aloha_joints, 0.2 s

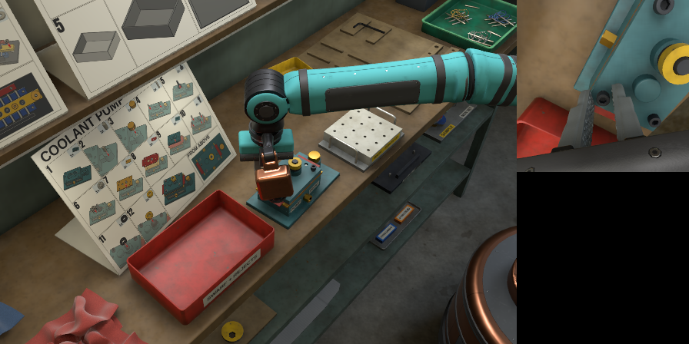R joints -25 22 74 0 83 -93, 803 352 78, 0 0 -100, -88 -48 0, 21. Camera 455 1112 961, 30 -63 -72, -90 -43 -1
[-0.443, 0.388, 1.296, 0.001, 1.452, -1.631, 0.19]

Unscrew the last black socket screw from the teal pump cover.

[-0.442, 0.387, 1.279, 0.000, 1.471, -1.588, 0.24]
